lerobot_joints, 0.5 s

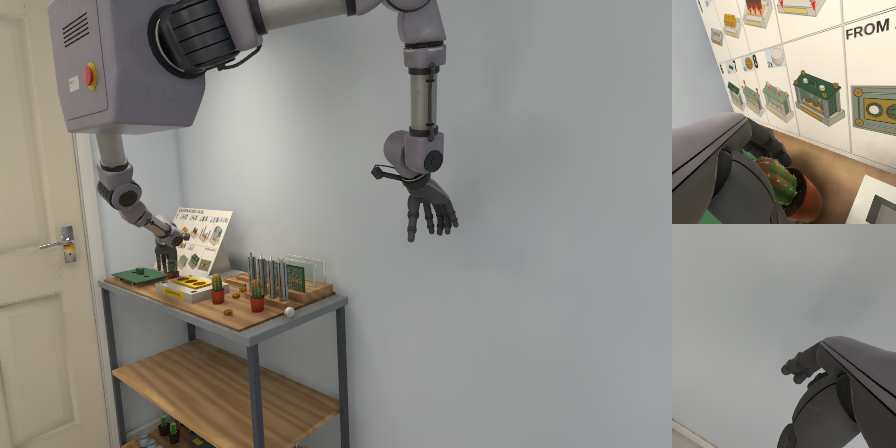R joints -65 130 103 -25 -22 153, 487 -386 280, 0 0 -100, 100 0 0, 96, tips 15 -12 123, 26 105 124, 5 106 125, -16 106 122, -40 102 103. L joints 11 31 41 -1 -32 60, 398 669 54, 0 0 -100, -50 -87 0, 56, tips 15 -11 125, 24 -81 125, 5 -81 125, -14 -82 122, -35 -82 111. Torso joints 699. Base. Camera -399 -882 453, 75 65 -14, 65 -76 -4
{"right_j1.pos": -64.9, "right_j2.pos": 129.8, "right_j3.pos": 102.9, "right_j4.pos": -24.5, "right_j5.pos": -22.4, "right_j6.pos": 153.3, "right_grip.pos": 100, "right_thumb_x.pos": 15.0, "right_thumb_y.pos": -12.0, "right_thumb_z.pos": 123.1, "right_index_x.pos": 25.9, "right_index_y.pos": 105.4, "right_index_z.pos": 124.4, "right_middle_x.pos": 5.0, "right_middle_y.pos": 106.3, "right_middle_z.pos": 125.3, "right_ring_x.pos": -16.1, "right_ring_y.pos": 106.2, "right_ring_z.pos": 121.7, "right_little_x.pos": -39.7, "right_little_y.pos": 102.0, "right_little_z.pos": 103.2, "left_j1.pos": 10.6, "left_j2.pos": 31.2, "left_j3.pos": 40.7, "left_j4.pos": -1.1, "left_j5.pos": -32.3, "left_j6.pos": 60.3, "left_grip.pos": 58, "left_thumb_x.pos": 15.1, "left_thumb_y.pos": -10.7, "left_thumb_z.pos": 124.7, "left_index_x.pos": 23.6, "left_index_y.pos": -81.4, "left_index_z.pos": 125.4, "left_middle_x.pos": 5.0, "left_middle_y.pos": -81.4, "left_middle_z.pos": 125.4, "left_ring_x.pos": -13.9, "left_ring_y.pos": -81.8, "left_ring_z.pos": 121.8, "left_little_x.pos": -35.3, "left_little_y.pos": -81.7, "left_little_z.pos": 111.0, "t1.pos": 699.1, "forward.pos": 0.0, "left.pos": 0.0, "turn_left.pos": 0.0}

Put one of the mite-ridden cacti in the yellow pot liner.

{"right_j1.pos": -64.9, "right_j2.pos": 129.8, "right_j3.pos": 102.9, "right_j4.pos": -24.5, "right_j5.pos": -22.4, "right_j6.pos": 153.3, "right_grip.pos": 100, "right_thumb_x.pos": 15.0, "right_thumb_y.pos": -12.0, "right_thumb_z.pos": 123.1, "right_index_x.pos": 25.9, "right_index_y.pos": 105.4, "right_index_z.pos": 124.4, "right_middle_x.pos": 5.0, "right_middle_y.pos": 106.3, "right_middle_z.pos": 125.3, "right_ring_x.pos": -16.1, "right_ring_y.pos": 106.2, "right_ring_z.pos": 121.8, "right_little_x.pos": -39.7, "right_little_y.pos": 102.0, "right_little_z.pos": 103.2, "left_j1.pos": 10.6, "left_j2.pos": 31.2, "left_j3.pos": 40.7, "left_j4.pos": -1.1, "left_j5.pos": -32.3, "left_j6.pos": 60.3, "left_grip.pos": 27, "left_thumb_x.pos": 14.9, "left_thumb_y.pos": -20.9, "left_thumb_z.pos": 123.9, "left_index_x.pos": 23.0, "left_index_y.pos": -72.5, "left_index_z.pos": 125.0, "left_middle_x.pos": 5.0, "left_middle_y.pos": -73.4, "left_middle_z.pos": 125.4, "left_ring_x.pos": -13.3, "left_ring_y.pos": -69.9, "left_ring_z.pos": 121.8, "left_little_x.pos": -33.5, "left_little_y.pos": -72.3, "left_little_z.pos": 109.2, "t1.pos": 699.1, "forward.pos": 0.0, "left.pos": 0.0, "turn_left.pos": 0.0}
